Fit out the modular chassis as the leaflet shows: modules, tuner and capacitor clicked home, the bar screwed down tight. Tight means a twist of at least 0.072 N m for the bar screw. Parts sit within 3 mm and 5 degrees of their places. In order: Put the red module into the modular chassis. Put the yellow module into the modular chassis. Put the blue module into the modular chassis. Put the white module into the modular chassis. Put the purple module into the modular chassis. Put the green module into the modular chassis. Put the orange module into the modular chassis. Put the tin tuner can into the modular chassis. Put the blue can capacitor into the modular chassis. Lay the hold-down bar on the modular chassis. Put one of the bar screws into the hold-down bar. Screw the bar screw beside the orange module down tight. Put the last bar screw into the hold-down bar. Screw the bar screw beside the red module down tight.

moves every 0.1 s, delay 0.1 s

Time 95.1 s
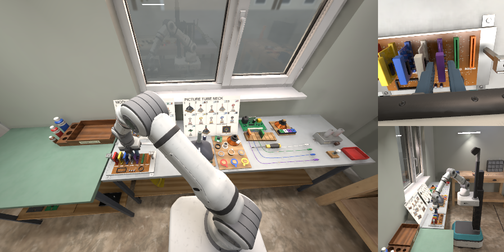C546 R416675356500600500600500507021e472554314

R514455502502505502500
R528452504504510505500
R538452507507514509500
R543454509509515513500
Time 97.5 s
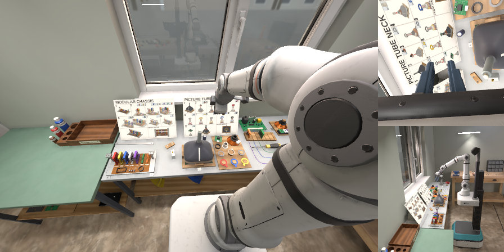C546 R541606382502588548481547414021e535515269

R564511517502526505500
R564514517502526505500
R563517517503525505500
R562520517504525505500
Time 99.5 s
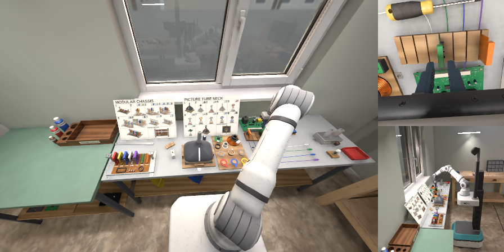C546 R635668405506600499400506500021e584564338

hold
R500500500
R500502500
R501511500
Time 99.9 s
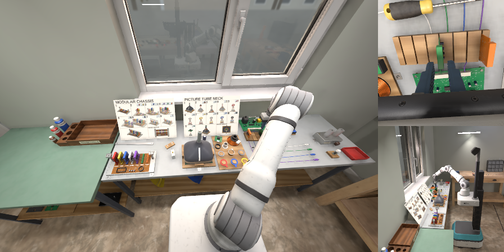C546 R635668406506600500400506500021e584564339

R501520501500501501500
R502523501
R502520501
R502514500
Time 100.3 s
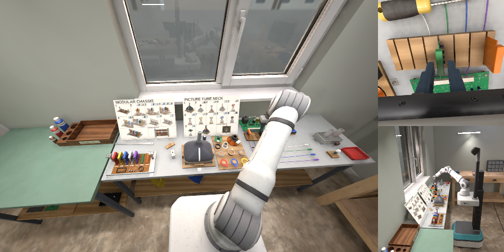C546 R635676406505600500400505501021e586569341

R501511500
R501506500
hold
R500500500
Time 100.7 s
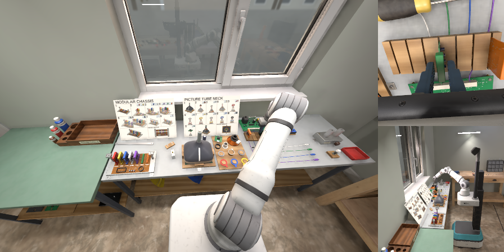C546 R636679406505600500400505501021e587571341

hold
R500500500500500500479
hold
hold
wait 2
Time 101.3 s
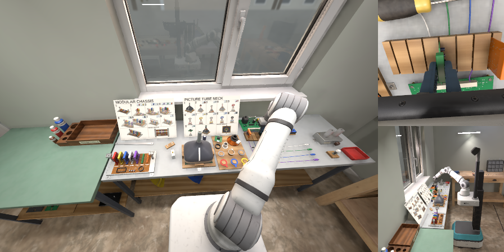C546 R636679406505600500400505501011e587571341

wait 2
R501499500501500502500
R501499500501500504500
R502496500500500504500
R501493499499500503500
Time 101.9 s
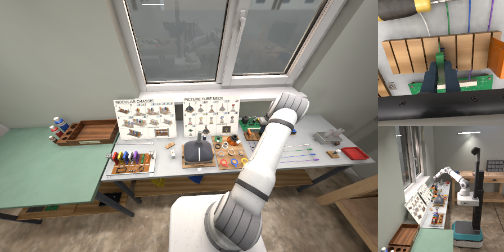C546 R636679406502600500400502501011e588572341

R501487500
R500483499
R500487500
hold
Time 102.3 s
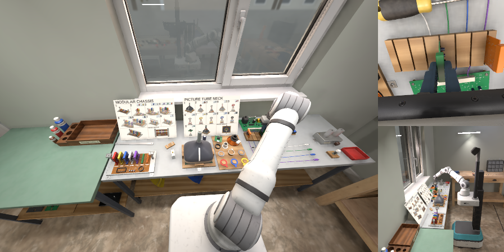C546 R636674406500600500400500501011e588570340

hold
hold
R500485499
R499469499501499500500
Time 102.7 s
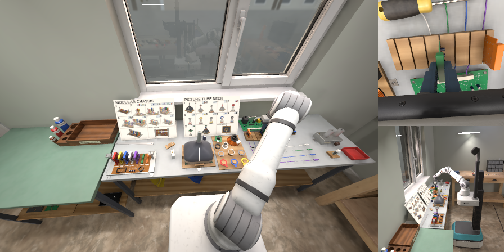C546 R636673406500600499400500501011e587569340

R494453498502496499500
R486446496504493497500
R475445494509489493500
R465449491514486489500
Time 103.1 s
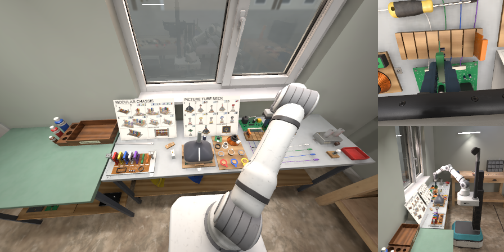C546 R632654405503600504400503494011e580552331

R458455489518484486500
R455458489519483484500
R452461488517481484500
R450463487515480486500
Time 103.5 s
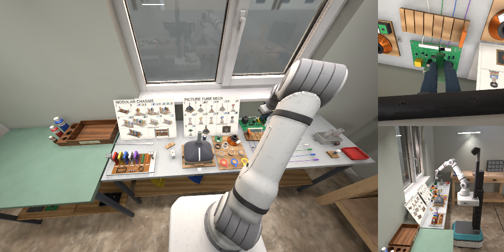C546 R616636401519593531407528475011e561529312

R448465486509480489500
R446467485503480491500
R444470484498478492500
R442473483496477493500
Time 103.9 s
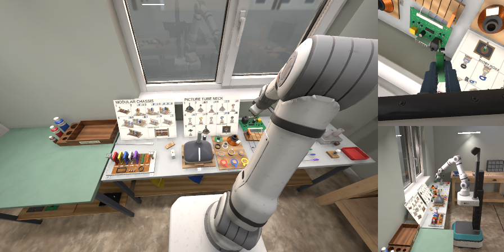C546 R594622395522585547423545454011e547520294

R441475483495476494500
R440477484495476495500
R439480484495475495500
R438483484496474494500
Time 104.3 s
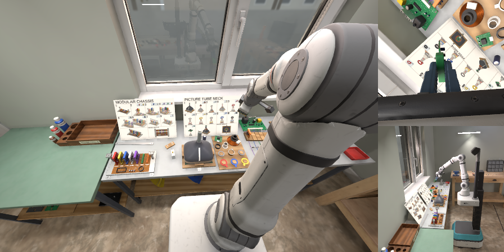C546 R570612388514586549448548430011e538516279

R436485484496474494500
R436488484496473494500
R435491485497473495500
R435494485498472495500
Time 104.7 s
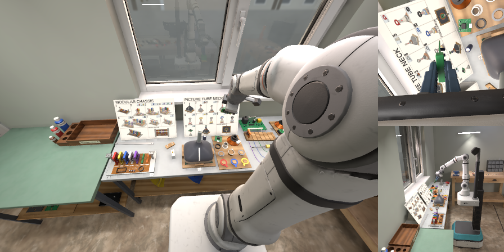C546 R544606381504588548482548414011e535515267

R434497486499472495500
R434501486499472495500
R433504487500472496500
R433507487500472496500
